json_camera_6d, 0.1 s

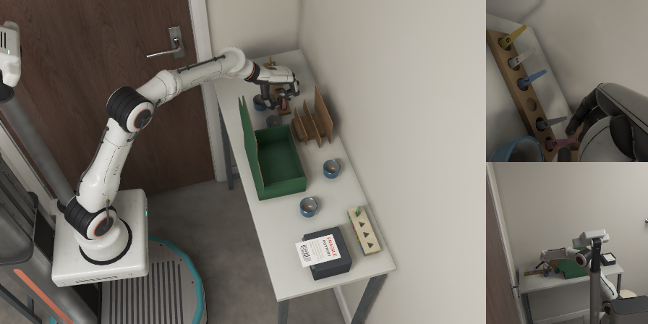R 148 -206 1915, 33 74 59, 83 -52 18, 9, tips 24 44 155, 25 89 157, 9 61 105, -14 57 93, -30 56 85. Base. Camera 1541, -4 -55 -84
{"arm": {"position": [0.148, -0.206, 1.915], "rotation": [-0.441, -0.433, 0.787, 0.834, -0.521, 0.180], "gripper": 0.009, "thumb": [0.024, 0.044, 0.155], "index": [0.025, 0.089, 0.157], "middle": [0.009, 0.061, 0.105], "ring": [-0.014, 0.057, 0.093], "little": [-0.030, 0.056, 0.085]}, "base": [0.000, 0.000, 0.000]}

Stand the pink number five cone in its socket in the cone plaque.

{"arm": {"position": [0.148, -0.206, 1.915], "rotation": [-0.441, -0.433, 0.787, 0.834, -0.521, 0.180], "gripper": 0.002, "thumb": [0.024, 0.049, 0.155], "index": [0.026, 0.083, 0.157], "middle": [0.008, 0.062, 0.105], "ring": [-0.014, 0.057, 0.093], "little": [-0.030, 0.055, 0.085]}, "base": [0.000, 0.000, 0.000]}
